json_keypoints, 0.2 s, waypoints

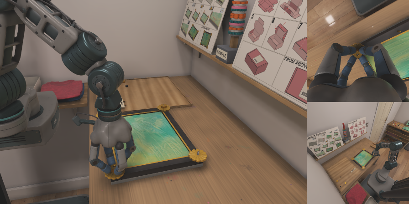R 363 -296 58, 1 0 -100, 95 32 1, 20, tips 0 -20 156, 19 0 157, 0 19 157, -20 0 157. Base. Camera 341 -844 520, 21 87 -44, 97 -23 1
{"arm": {"points": [362.5, -295.4, 178.2, 344.3, -301.9, 58.1, 382.2, -289.2, 58.3], "thumb": [0.0, -20.3, 156.0], "index": [19.3, 0.0, 156.7], "middle": [0.0, 18.7, 156.9], "ring": [-19.5, 0.0, 156.8]}, "base": [0.0, 0.0, 0.000]}

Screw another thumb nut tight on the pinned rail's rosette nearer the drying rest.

{"arm": {"points": [362.0, -295.6, 178.8, 350.1, -293.8, 58.8, 374.9, -298.5, 58.9], "thumb": [0.0, -7.3, 149.3], "index": [-2.8, 0.0, 144.3], "middle": [0.0, -2.7, 144.5], "ring": [2.6, 0.0, 144.2]}, "base": [-0.6, 0.0, 0.000]}
